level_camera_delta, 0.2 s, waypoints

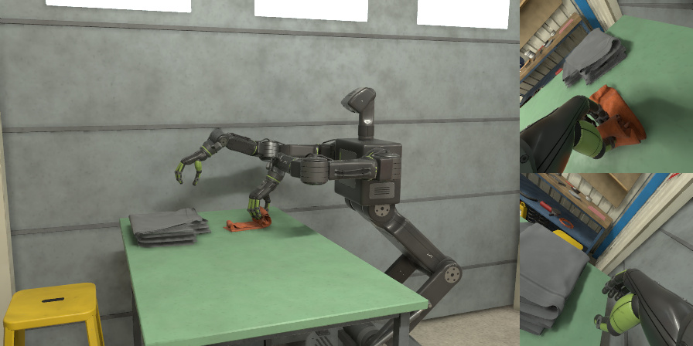R -299 351 1995, -17 98 -6, -95 -17 -26, 40, tips 15 19 125, 21 74 126, 4 74 125, -13 75 122, -28 76 109. L 2 462 1872, 9 99 4, 93 -10 34, 21, tips 15 -31 124, 21 -65 126, 4 -67 125, -12 -62 122, -27 -63 109. Base. Camera 1329, 0 16 99, 100 0 0

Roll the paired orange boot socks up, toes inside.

R500500500500500500499t500500500i500500500m500500500r500500500l500500500 L499500501501500498499t500499500i500499499m500500500r500500500l500499500
